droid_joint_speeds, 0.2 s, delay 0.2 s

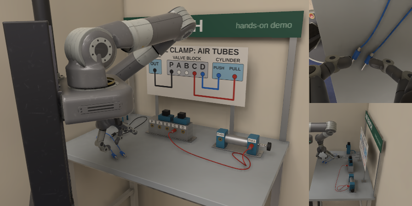R joints -20 78 50 139 78 -71 -30, 158 313 49, 11 8 -99, 81 57 14, 34, tips 0 -29 158, 30 125 156, 0 27 160, -30 125 157. Torso joints 967. Base. Camera -45 -841 577, 32 91 -28, 94 -34 -3

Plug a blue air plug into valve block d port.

[-0.01, 0.19, -0.15, -0.10, -0.25, -0.02, 0.10, 0.84, 0.000, 0.012, 0.000, 0.000, 0.000, 0.000, 0.000, -0.010, 0.000, 0.000, 0.000, 0.000, 0.004, 0.000, 0.000, 0.00]
